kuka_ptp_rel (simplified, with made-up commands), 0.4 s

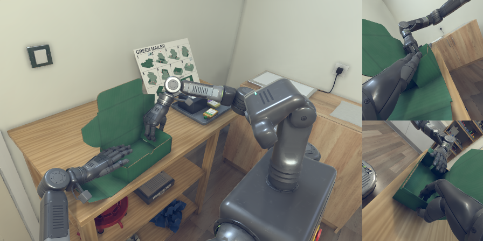R joints 102 35 -86 75 121 -74 -55, 557 -109 908, 0 0 -100, -6 100 0, 20, tips 15 29 123, 24 65 125, 6 65 125, -10 42 60, -21 41 54. L joints 63 42 -46 83 124 -68 -59, 526 114 868, -6 -56 -83, -13 83 -55, 28, tips 52 -105 74, 26 -143 97, 5 -153 103, -17 -145 97, -39 -122 86. Torso joints 183. Base. Camera 10 451 1531, 50 -66 -56, -75 -65 9

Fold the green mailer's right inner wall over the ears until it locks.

R: PTP_REL {A1 2.40, A2 -2.40, A3 -2.47, A4 -0.24, A5 -3.76, A6 -2.17, A7 3.21}
R: GRIP(2.5)
R: SET_thumb({thumb_x 0.2, thumb_y 5.0, thumb_z -2.0})
R: SET_index({index_x -0.9, index_y -3.6, index_z -0.6})
R: SET_middle({middle_x 0.3, middle_y -3.4, middle_z -0.6})
R: SET_ring({ring_x 0.0, ring_y 0.5, ring_z -1.0})
R: SET_little({little_x -0.2, little_y 0.3, little_z -1.1})
L: GRIP(29.8)
L: SET_thumb({thumb_x -0.5, thumb_y -0.2, thumb_z 0.0})
